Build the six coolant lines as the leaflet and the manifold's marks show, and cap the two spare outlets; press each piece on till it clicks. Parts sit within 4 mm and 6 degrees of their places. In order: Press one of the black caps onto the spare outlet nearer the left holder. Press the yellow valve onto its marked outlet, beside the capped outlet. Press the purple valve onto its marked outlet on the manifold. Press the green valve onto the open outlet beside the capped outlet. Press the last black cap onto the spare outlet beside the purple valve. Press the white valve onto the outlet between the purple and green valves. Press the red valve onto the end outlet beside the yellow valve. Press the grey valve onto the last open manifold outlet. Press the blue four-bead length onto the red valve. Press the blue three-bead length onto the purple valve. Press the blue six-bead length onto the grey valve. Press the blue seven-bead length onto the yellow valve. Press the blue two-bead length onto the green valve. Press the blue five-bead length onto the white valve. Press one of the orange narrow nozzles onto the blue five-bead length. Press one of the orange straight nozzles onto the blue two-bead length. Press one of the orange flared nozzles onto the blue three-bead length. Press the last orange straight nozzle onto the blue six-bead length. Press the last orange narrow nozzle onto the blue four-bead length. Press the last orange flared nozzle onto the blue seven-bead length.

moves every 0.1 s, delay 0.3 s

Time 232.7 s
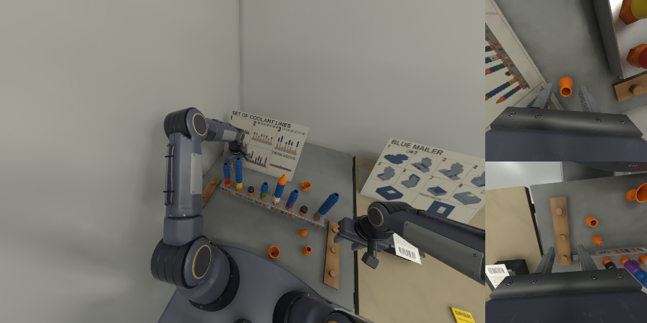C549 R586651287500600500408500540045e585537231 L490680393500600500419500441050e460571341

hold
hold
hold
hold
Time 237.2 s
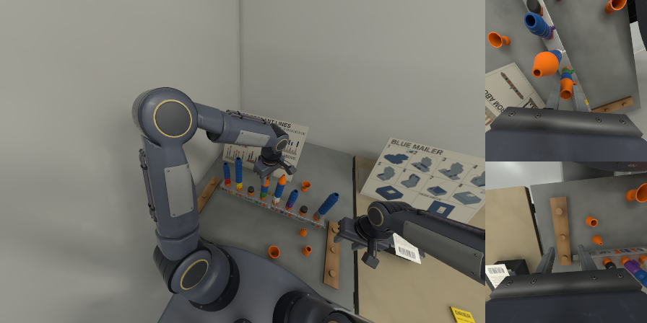C549 R586651287500600500408500540045e585537231 L523642344500600500420500441022e465543312

L499512499
hold
hold
hold
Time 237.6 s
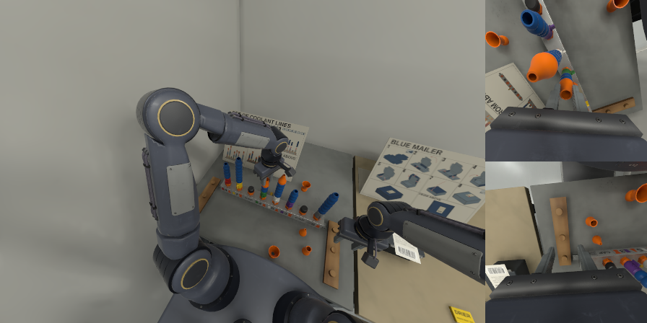C549 R586652287500600500408500540045e585537232 L524644345500600500419500441022e465543314

hold
L499508499
L499506499500500500520
L499505499
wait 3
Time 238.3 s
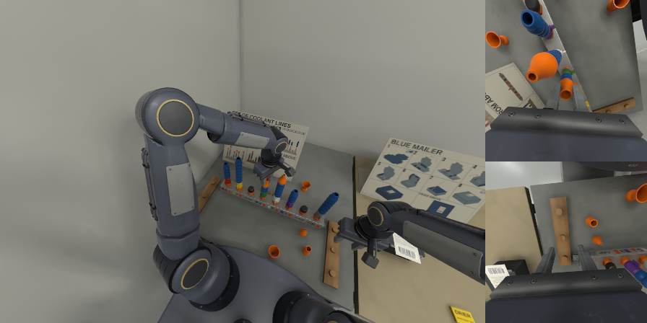C549 R586651287500600500408500540045e585537232 L523643345500600501419501441022e465543313

hold
L500499499500500500500
hold
hold
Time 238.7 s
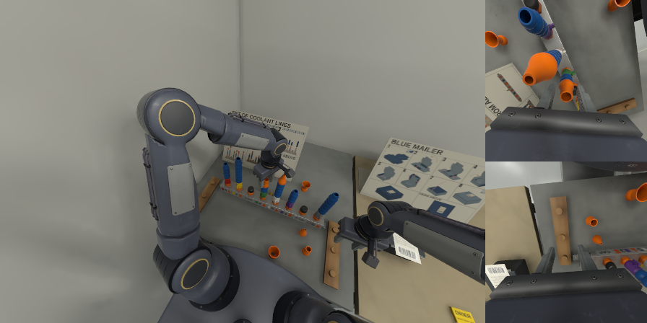C549 R586651287500600500408500540045e585537231 L523645344500600500419500441042e465543313

L499499499
hold
hold
hold
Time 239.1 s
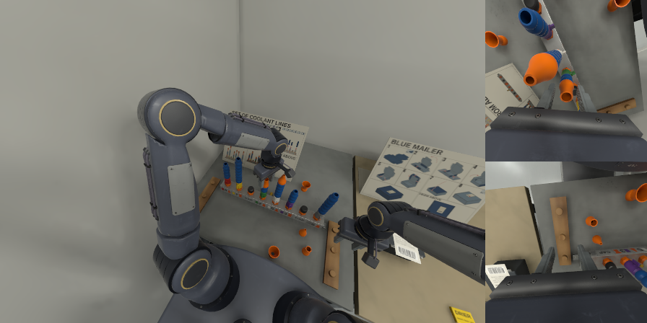C549 R586651287500600500408500540045e585537231 L523645344500600500419500441042e465544313

R507496506500502500521 L499488499
R516493515500505500500 L496474498
R525495527500509500500 L489461496500502500500
R531499536500512500500 L479456493500504500500
R533501544500514500500 L465462490500506500500
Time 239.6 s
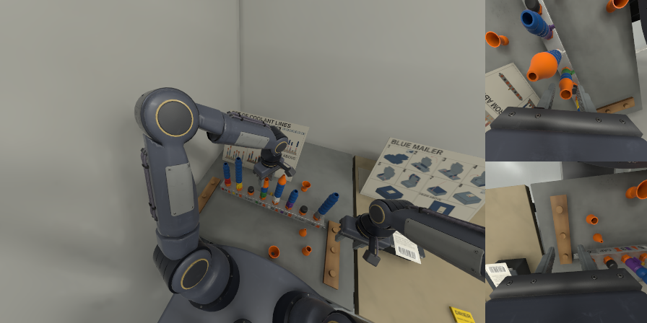C549 R589650290500600500410500543045e585538233 L523640344500600500420500441042e463542311

R528502546501514500500 L454476486500508500500
R522504550501514499500 L447490483500509500500
R515504550501513499500 L446500483500509501500
R506505553500513499500 L448506484499509501500
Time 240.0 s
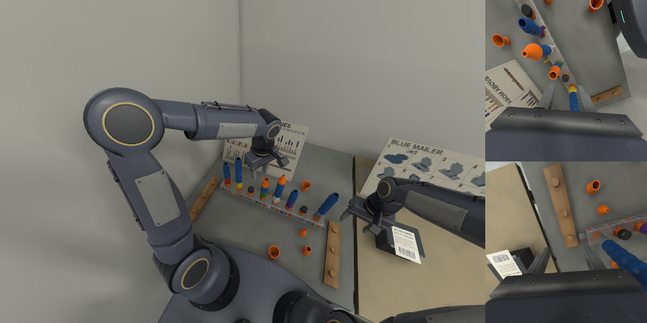C549 R602650308499600500420500560066e590542248 L509625340500600501415501448042e449537298

R496505554500514500500 L455509486499508500500
R486505553501514500500 L466512489500505500500
R478506549501513500500 L478512492500503501500
R470508545501513499500 L489508496500502501500
